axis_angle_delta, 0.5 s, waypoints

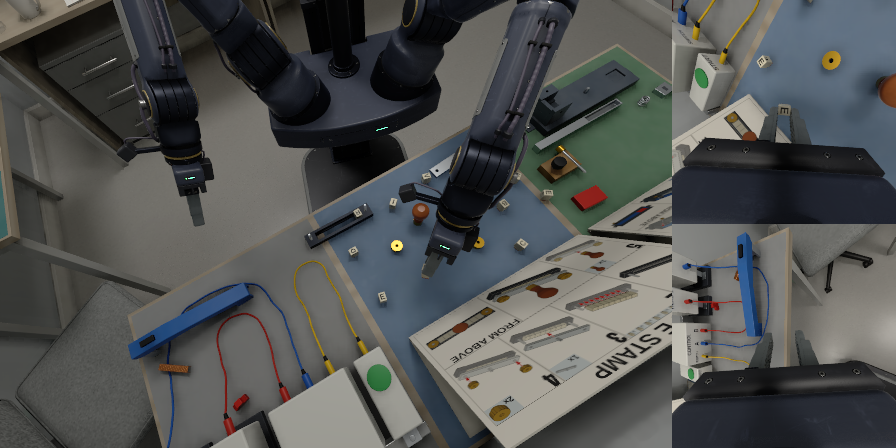R 397 -384 130, 53 -24 -81, -82 -37 -43, 32. L 589 51 83, 34 -30 -89, -73 51 -45, 17. Camera 734 -87 705, -40 -3 -92, 18 98 -12

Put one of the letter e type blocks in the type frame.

right position: 0.0 0.0 0.0
left position: -3.2 -4.6 0.7; rotation: 0.62 -0.29 -0.73 37.0; gripper: 1.0
